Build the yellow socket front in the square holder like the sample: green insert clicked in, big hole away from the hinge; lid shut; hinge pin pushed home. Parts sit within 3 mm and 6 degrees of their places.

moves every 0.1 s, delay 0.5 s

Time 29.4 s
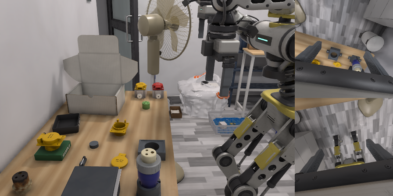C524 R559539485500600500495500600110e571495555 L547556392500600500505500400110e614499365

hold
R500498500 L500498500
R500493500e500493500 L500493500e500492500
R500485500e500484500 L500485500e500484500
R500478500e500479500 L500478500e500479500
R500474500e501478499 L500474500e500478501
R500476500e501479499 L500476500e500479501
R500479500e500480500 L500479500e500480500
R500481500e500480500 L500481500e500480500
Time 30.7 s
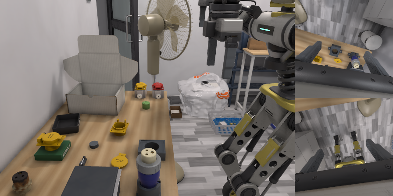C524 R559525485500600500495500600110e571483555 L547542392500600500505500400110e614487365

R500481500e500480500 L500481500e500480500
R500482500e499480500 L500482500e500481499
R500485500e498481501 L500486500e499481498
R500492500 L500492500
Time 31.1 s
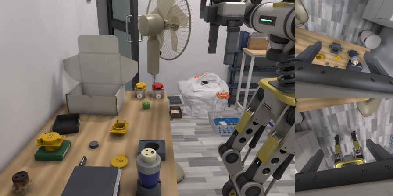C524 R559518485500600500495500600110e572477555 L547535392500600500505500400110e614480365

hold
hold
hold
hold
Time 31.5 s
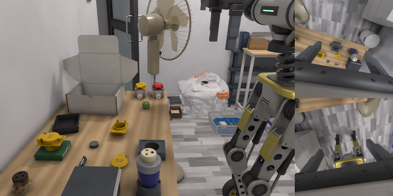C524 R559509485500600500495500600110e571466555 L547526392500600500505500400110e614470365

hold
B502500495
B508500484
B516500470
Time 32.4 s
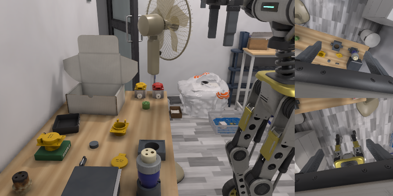C524 R558508487499600500498500600110e571465558 L543525395500600500502500400110e606469366

B539497425
B537497428
B534498433
B529498442
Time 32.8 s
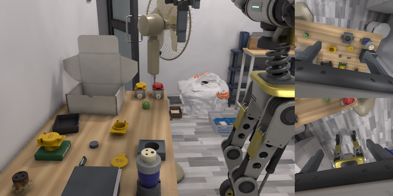C524 R547509503500600500515500599110e573465571 L516526414500600500485500401110e571469376

L501500499 B524499452
L501500499 B518499465
B511500479
R500499498 L501499498
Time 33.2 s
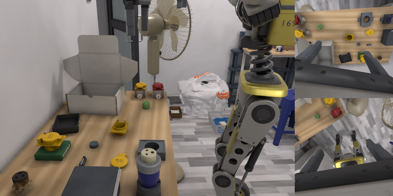C524 R538509525500600500536500593110e578465586 L488526445500600500464500407110e535469396

L501499497
hold
hold
hold
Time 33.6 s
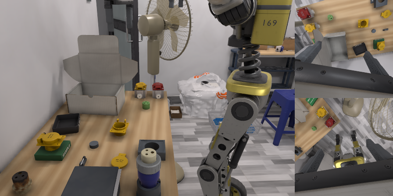C524 R535509539500600500548500588110e582465592 L475526466500600500452500412110e518469408

L500507497500503500464
L500515492500507500500
L500527486500513500500
L499538481500518500500
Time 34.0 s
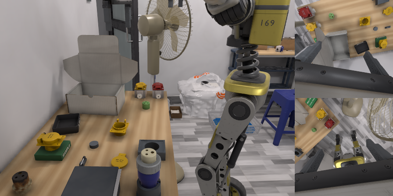C524 R535508538500600500549500587110e582465592 L475525466500600500451500413110e518469408

L500549476500522500500
L500555473500525500500
L500557471500527500500
L499557471500527500500
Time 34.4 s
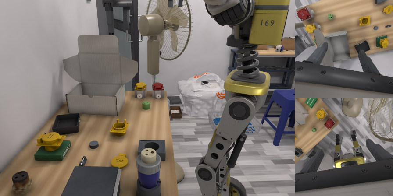C524 R535509539500600500549500587110e582465592 L475530464500600500445500416074e518473405

L500557472500527500500
L499557472500527500500
L499557471500527500500
L500556471500527501500
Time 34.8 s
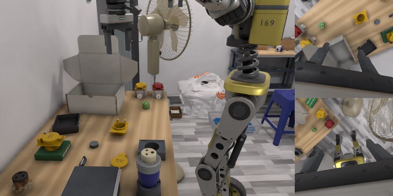C524 R535509539500600500549500587110e582465592 L475551454500600500421500439074e519487396

L500551474500525501500
L500543478499521500500
L499530484499515500500
L499519490500510501500
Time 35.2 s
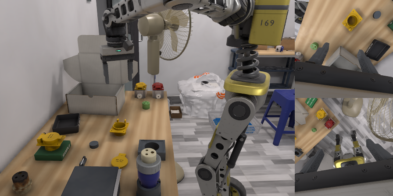C524 R535509539500600500549500587110e582465592 L475573443501600501405501470074e521496391

L499509495
hold
L500499501500500500500
L500499501
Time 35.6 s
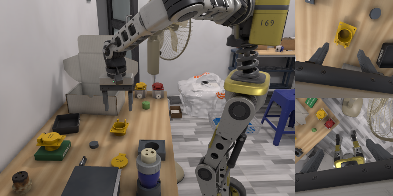C524 R535509539500600500549500587110e582465592 L475596431501600500400501509074e519501392

L500500500
L501504499
L502508498
L502513499
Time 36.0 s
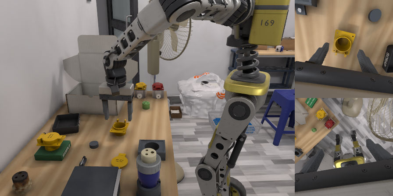C524 R535509539500600500549500587110e582465592 L475600429500600500401500515074e519501392

L501516499e488495512
L501513500e489496511
L500507499
L500503500
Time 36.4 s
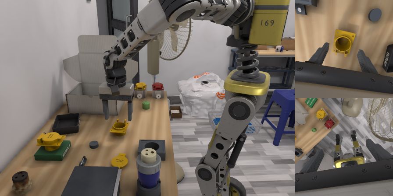C524 R535509539500600500549500587110e582465592 L475601429500600500401500515074e518501392

hold
hold
L500499500500500500469
hold
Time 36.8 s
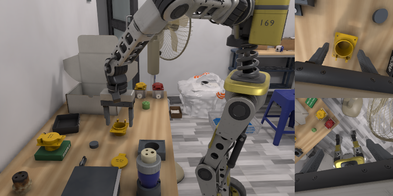C524 R535509539500600500549500587110e582465592 L476606428500600500401500515074e515500396

hold
hold
hold
L500500500500500500494
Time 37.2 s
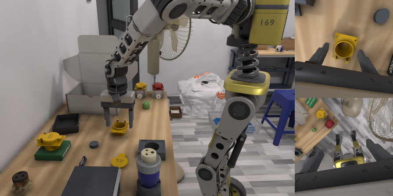C524 R535509539500600500549500587110e582465592 L476607428500600500401500515074e514500396

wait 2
L500499500
L500498500
L501494499500498500500
L502490497500495500500
L505484494500488500500
L508480492500482500500e534527471
L510482492500480500500e544550469
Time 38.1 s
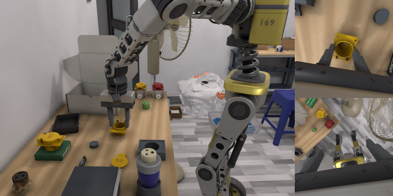C524 R535509539500600500549500587110e582465592 L476606428500600500401500515047e515500396

L510486490500479500500e543557478
L510487489500479500500e535545488
L512487486500477499500e530532493
L517488480499469499500
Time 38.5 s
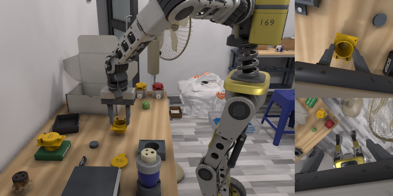C524 R535509539500600500549500587110e582465592 L477602427500600500400500506047e520501391

L523490474499462500500
L527495471500459500500
L528500470500459500500
L527504470500459499500
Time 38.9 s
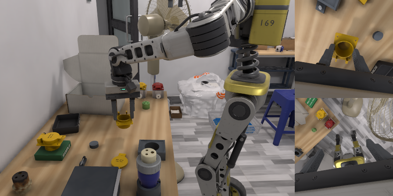C524 R535509539500600500549500587110e582465592 L481594423500600501404500472047e540525381

L525508472500461499500
L521511477500466500500
L515511483499473500500e522507504
L509509490499482500500
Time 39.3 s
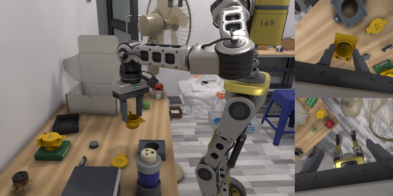C524 R535509539500600500549500587110e582465592 L490591413500600500428500431047e554534380

L505507494500489500500
L503504497500495500500
L501501499500498500500
hold
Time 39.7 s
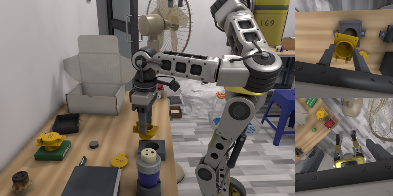C524 R535509539500600500549500587110e582465592 L502595401500600501481501402047e572542382

hold
L500503500
L501506499
L501512498
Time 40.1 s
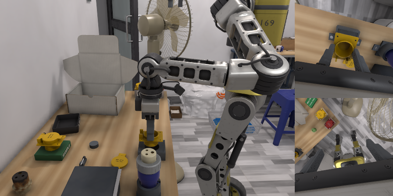C524 R535509539500600500549500587110e582465592 L504597398500600500496500400047e574543383

L501516498
L501516499
L500514501
L500508501
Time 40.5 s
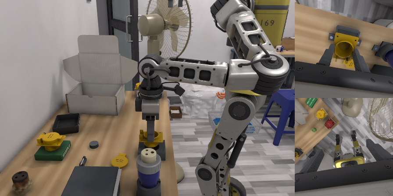C524 R535509539500600500549500587110e582465592 L504598398500600500496500400047e574544383

L500504501
hold
L500501500
hold
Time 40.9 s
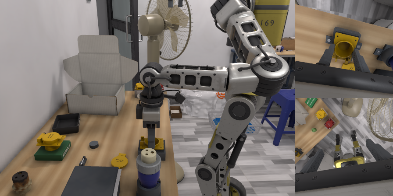C524 R535509539500600500549500587110e582465592 L504605398500600500496500400047e575545384

hold
hold
L500500501501500500517
hold
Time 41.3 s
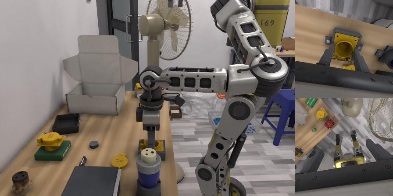C524 R535509539500600500549500587110e582465592 L504606398500600500496500400047e575545384

hold
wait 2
L500498499
L500496500
L501493502500502500500
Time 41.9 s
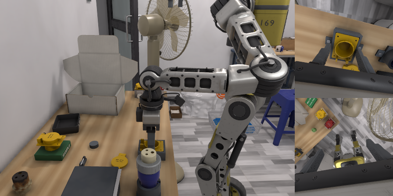C524 R535509539500600500549500587110e582465592 L504606398500600500496500400064e575545384

L501490505499506499500
L502487511499514499500
L503487519500522498496
L506490528500530498500
L508494536499537497500
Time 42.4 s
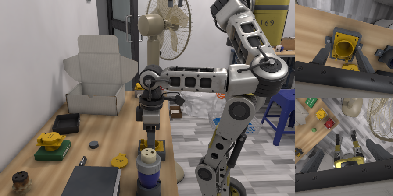C524 R535509539500600500549500587110e582465592 L504604398500600501496501400064e575545384

L508497540498541497500e482498498
L508499541498542498500e478499500
L507499542499542498500
L507500542498542498500
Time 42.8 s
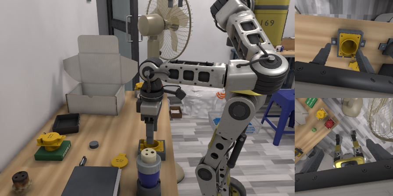C524 R535509539500600500549500587110e582465592 L505599404502600500472500404060e572541382

L505500543498542499500
L503500542498540499500
L500500535498535500500
L497499528499529500500
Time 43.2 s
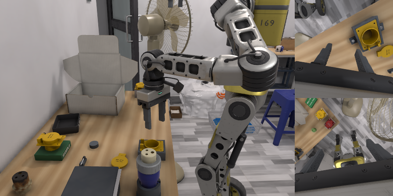C524 R535509539500600500549500587110e582465592 L508598421504600495422500437060e562539381

L495500526499525500500
L492500530498529500500
L489500537498537501500
L486500542498541501500
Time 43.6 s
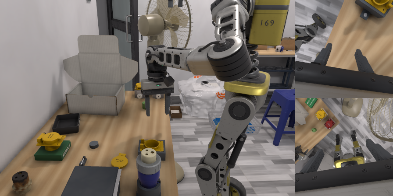C524 R535509539500600500549500587110e582465592 L510598439501599489400500493060e541531382

L485500543498542502500
L485501543498542502500
L487503542499542502500
L488505537500539502500
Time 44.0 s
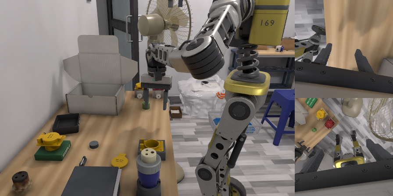C524 R535509539500600500549500587110e582465592 L508598451495599487407500536060e532541391

L490507530500534503500
L493508522500525502500
L496507514500516501500
L498505507500508501500
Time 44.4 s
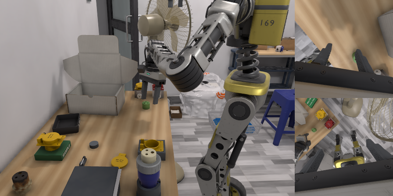C524 R535509539500600500549500587110e582465592 L502598467487599489439500579060e526549403

L499502502500503501500
hold
hold
hold
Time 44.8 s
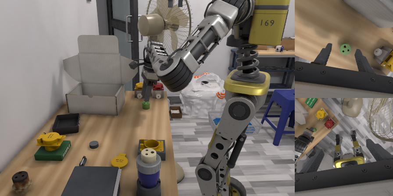C524 R535509539500600500549500587110e582465592 L498601481480598497486500599060e521552412

hold
hold
L501500499
hold
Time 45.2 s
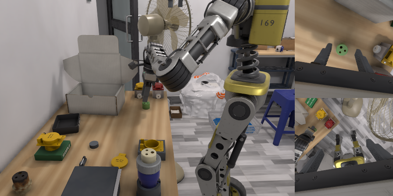C524 R535509539500600500549500587110e582465592 L497602482479598498491500600060e521552412

hold
L501504500
L502508499
L502511499500500499500
L501513499
L501511500
L501506500
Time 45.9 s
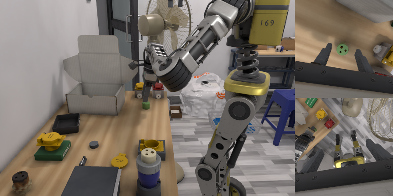C524 R535509539500600500549500587110e582465592 L497602482479598498491500600060e521552412

hold
hold
L500500500500499500470
hold
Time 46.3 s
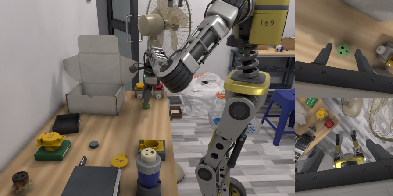C524 R535509539500600500549500587110e582465592 L498607481480598498491500600060e522554411

hold
hold
hold
L500500500500500500495
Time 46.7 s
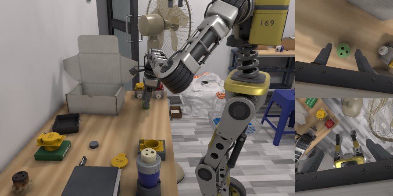C524 R535509539500600500549500587110e582465592 L498608481480598498491500600055e522554411

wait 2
L500499500
L500497500
L500492498500498500500
L500487494500493500500
L500481487500485500500
L501475480500477500500e503495491
L502474470500468500500e507493485
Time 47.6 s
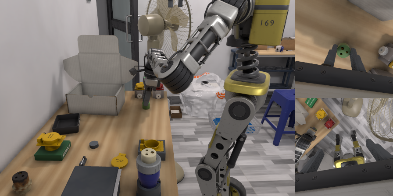C524 R535509539500600500549500587110e582465592 L498608481480598498490500599034e522554411

L503477460500461500500
L503485452500458500500
L504492447499457500500
L504497445499457499500
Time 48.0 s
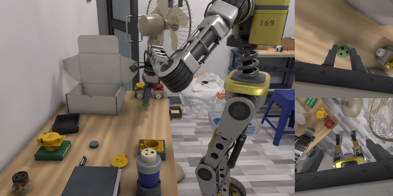C524 R535509539500600500549500587110e582465592 L498601477480598495475500597034e522552409

L504500447500459500500
L503500460500469500500
L502500475500480500500e499458486
L502500481500485500500e493454493
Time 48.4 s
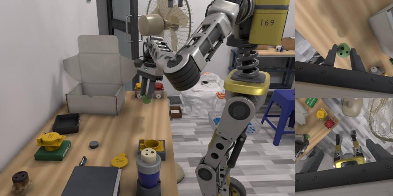C524 R535509539500600500549500587110e582465592 L500593463485598487432499573034e526546400

L502500483500486500500e484441501
L502500484500487499500e476426513
L501500483500487500500e480433518
L502500475500480500500e490444518
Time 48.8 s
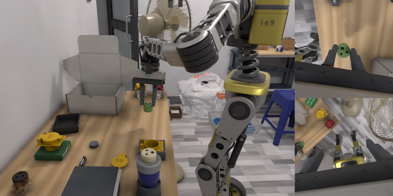C524 R535509539500600500549500587110e582465592 L501593441495598481403500525034e532529386

L503499460500468500500e504452510
L503499448500459500500e513461504
L504500445500457500500
L504502450500460500500
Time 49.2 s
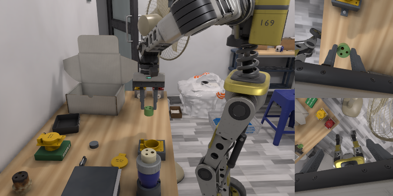C524 R535508539500600500549500587110e582465592 L502593433500598479400500502034e524497389

L504504457500465500500
L503506468500473500500
L502505480500482500500
L501504491500490499500
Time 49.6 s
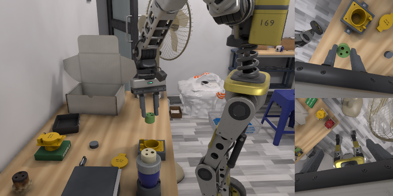C524 R535509539500600500549500587110e582465592 L504593416509598482411500454034e527480391

L501502496499496499500
L501501498499499500500
hold
hold
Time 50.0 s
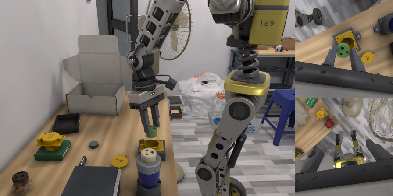C524 R535509539500600500549500587110e582465592 L505595399516598489441500419034e530479390

hold
L500503500
L500506500
L500510500
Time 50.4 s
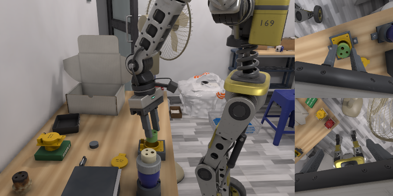C524 R535509539500600500549500587110e582465592 L505595397517598489447500415034e530479390

L499513500
L500514500
L500512500
L500509501
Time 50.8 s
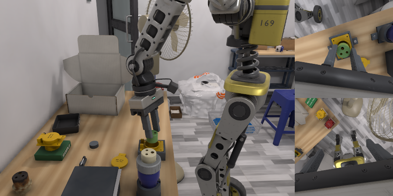C524 R535509539500600500549500587110e582465592 L505597397517598489446500416034e530480390

L500506500500500500510
L500503500500500500507
hold
hold
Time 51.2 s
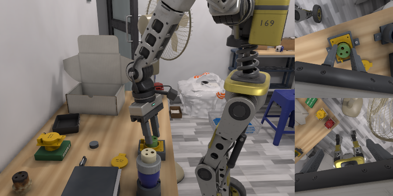C524 R535509539500600500549500587110e582465592 L505602397517598489446500416034e528485389

hold
hold
L500500500500500500460
hold
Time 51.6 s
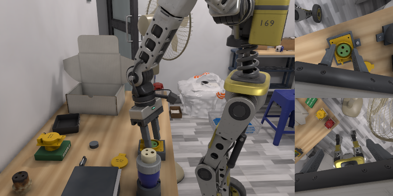C524 R535509539500600500549500587110e582465592 L505604397517598489447500415041e528487388

hold
hold
L499500500503500504500
L498500501507500511500
L498500501508500513500
